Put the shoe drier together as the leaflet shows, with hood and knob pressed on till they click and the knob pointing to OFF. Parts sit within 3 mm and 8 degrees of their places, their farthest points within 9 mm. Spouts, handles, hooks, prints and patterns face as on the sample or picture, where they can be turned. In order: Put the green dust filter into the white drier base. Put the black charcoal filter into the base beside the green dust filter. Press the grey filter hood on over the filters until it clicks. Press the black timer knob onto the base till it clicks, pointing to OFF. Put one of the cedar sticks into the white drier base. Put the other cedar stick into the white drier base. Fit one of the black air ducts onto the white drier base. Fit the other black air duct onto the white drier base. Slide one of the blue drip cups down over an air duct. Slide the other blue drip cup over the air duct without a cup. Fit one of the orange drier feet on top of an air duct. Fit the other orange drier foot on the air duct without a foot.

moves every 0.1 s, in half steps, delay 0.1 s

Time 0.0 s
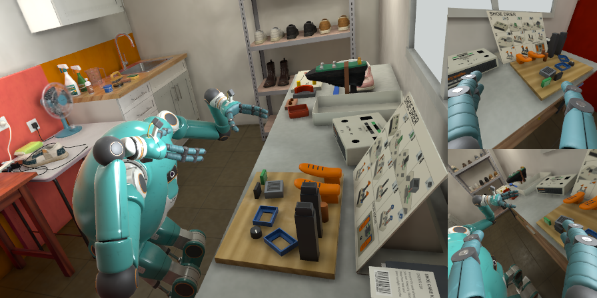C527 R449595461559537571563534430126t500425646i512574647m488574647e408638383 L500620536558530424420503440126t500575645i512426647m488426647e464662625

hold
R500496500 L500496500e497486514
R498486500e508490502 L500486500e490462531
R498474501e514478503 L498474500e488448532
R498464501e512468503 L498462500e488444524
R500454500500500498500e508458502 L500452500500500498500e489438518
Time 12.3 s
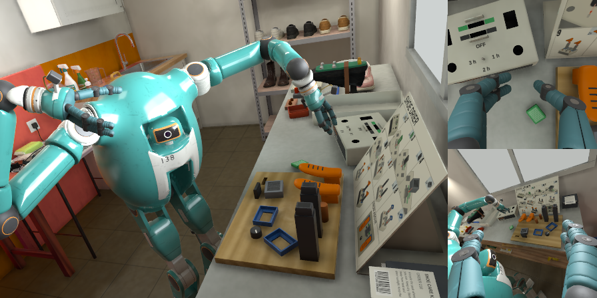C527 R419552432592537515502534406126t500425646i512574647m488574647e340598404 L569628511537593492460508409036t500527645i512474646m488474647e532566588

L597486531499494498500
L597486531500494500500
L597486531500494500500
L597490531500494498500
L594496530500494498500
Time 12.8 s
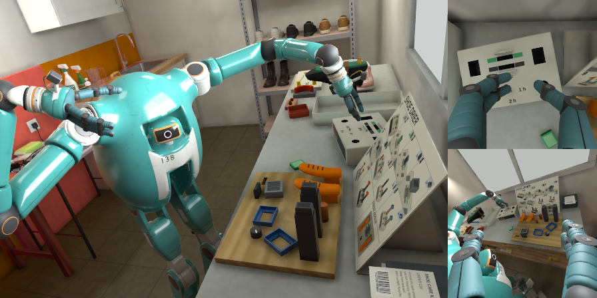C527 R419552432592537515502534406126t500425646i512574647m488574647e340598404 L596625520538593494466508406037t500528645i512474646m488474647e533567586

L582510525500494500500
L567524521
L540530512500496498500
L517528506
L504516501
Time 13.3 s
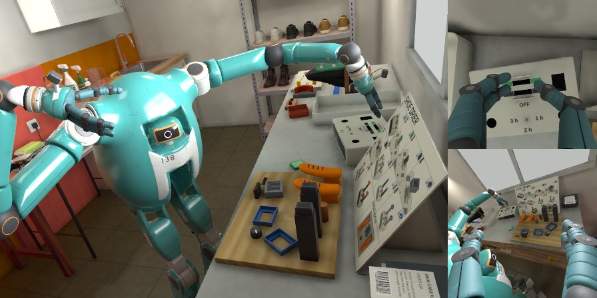C527 R419552432591537515502534406126t500425646i512574647m488574647e340598404 L613629525538593496469508405037t500528645i512474646m488474647e536572578

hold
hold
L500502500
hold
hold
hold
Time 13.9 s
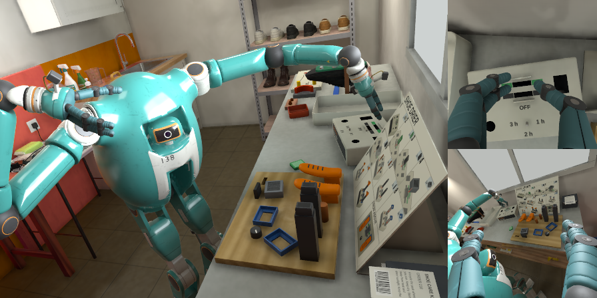C527 R419552432592537515502534406126t500425646i512574647m488574647e340598404 L614630525538592496470509405037t500528645i512474646m488474647e536573577

L488500497499498504500t500509500i500491500m500491499
L476502496499494510500i500490500m500490499
L464502495500488516500t500508500m500492500
L453504490500484523500
L443506488499482527500
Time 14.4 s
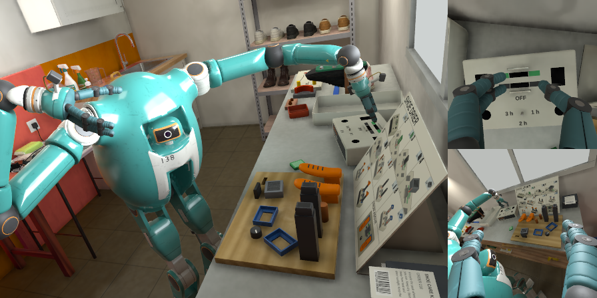C527 R419552432592537515502534406126t500425646i512574647m488574647e340598404 L608631525530595498475506403054t500536645i512465646m488465646e536573577

L437506488499480529500
L435506490501480529500
L435506490501480529500
L435506488500480531500
L436508490498480531500
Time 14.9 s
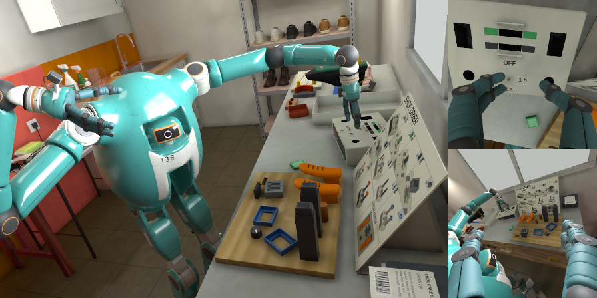C527 R419552432592537515502534406126t500425646i512574647m488574647e340598404 L590633522505600501493502400056t500537645i512464646m488464647e536573575

L436508490498480531500
L436508490501480529500
L435508490500480531500
L435508490500480531500e499504504
L436508490499480529500
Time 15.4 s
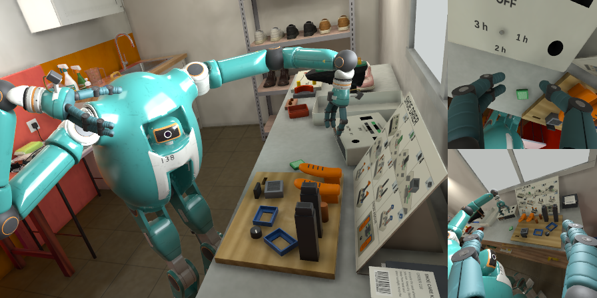C527 R419552432592537515502534406126t500425646i512574647m488574647e340598404 L572635519477597499512502401056t500537645i512464646m488464647e536575575

L436510490499480529500
L435514490500480531500
L436518490500480531500
L436528490498480531500
L438540491499480529500
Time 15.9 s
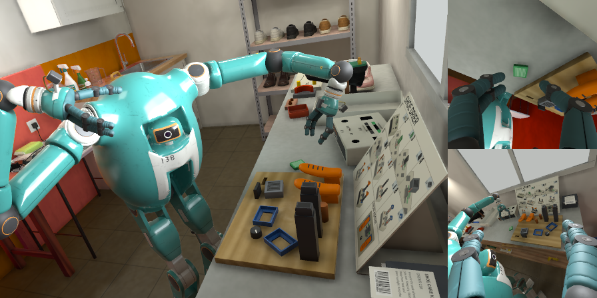C527 R419552432592537515502534406126t500425646i512574647m488574647e340598404 L553638516452588492529508405056t500537645i512464646m488464647e536578578

L450552494500484523500
L464560495500488516500
L480552497
L494536499499498504500
L500518500
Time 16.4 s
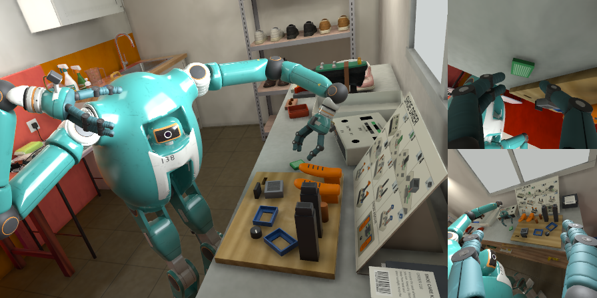C527 R419552432592537515502534406126t500425646i512574647m488574647e340598404 L543651514440579486538513409056t500537645i512464646m488464647e535586580

hold
L502500500
hold
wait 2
L498516501
L493530502
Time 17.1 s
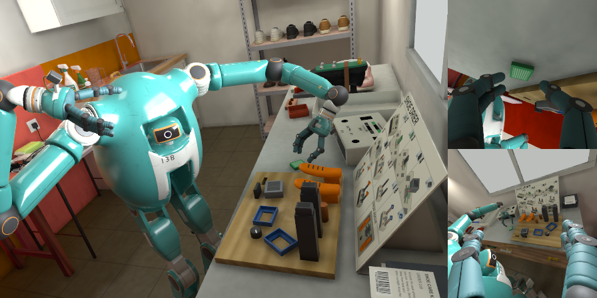C527 R419552432592537515502534406126t500425646i512574647m488574647e340598404 L543653514440579486538513408056t500537645i512464646m488464647e535587580

L491536502t500495500i500503500m500504500
L494528500t500498500i500502500m500502500
L496518501t500494499i500505500m500505499
Lt500501500i500501500m500499500
L500504502m500499500
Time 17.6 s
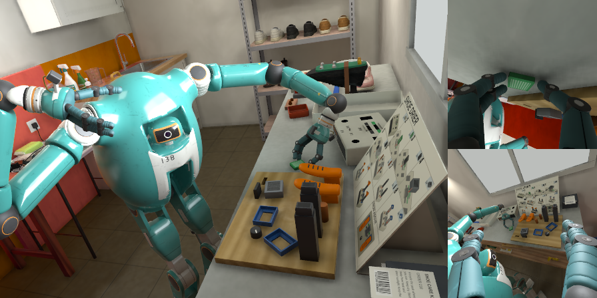C527 R419552432592537515502534406126t500425646i512574647m488574647e340598404 L542660514440579485538512408049t500533645i512467646m488468646e534590579

Lt500497501i500503500m500504500
Lt500496501i500504500m500505500
Li500504500
Lt500496500i500504500m500504500
Lt500492498i500505499m500505499
Lt500483495i500512497m500512497
